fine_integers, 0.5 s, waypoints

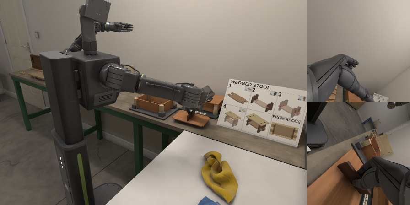R 579 -208 58, 30 11 -95, -31 95 1, 4, tips 12 30 105, 17 46 106, 3 47 105, -8 34 55, -18 33 50. L 436 251 564, 38 -92 -9, -92 -39 1, 81, tips 13 10 103, 18 -89 104, 3 -89 105, -11 -90 102, -24 -88 86. Base. Camera -355 -924 617, 60 70 -39, 76 -65 0
57915,-20832,5796,-4350,27855,883,404,1211,2960,10519,1657,4599,10588,293,4651,10459,-828,3372,5545,-1803,3263,5021,43621,25060,56387,15736,-10391,14351,8060,1265,1030,10332,1775,-8900,10427,333,-8949,10526,-1057,-9013,10209,-2361,-8788,8574,0,0,0

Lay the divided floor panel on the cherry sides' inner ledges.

55309,-7387,15686,-3734,28274,2620,0,1277,3974,10222,1646,3933,10357,317,4382,10323,-832,3370,5549,-1811,3296,5012,43587,25077,56377,15740,-10372,14338,8060,1265,1029,10332,1776,-8898,10428,334,-8947,10526,-1057,-9014,10208,-2361,-8787,8575,22,13,0
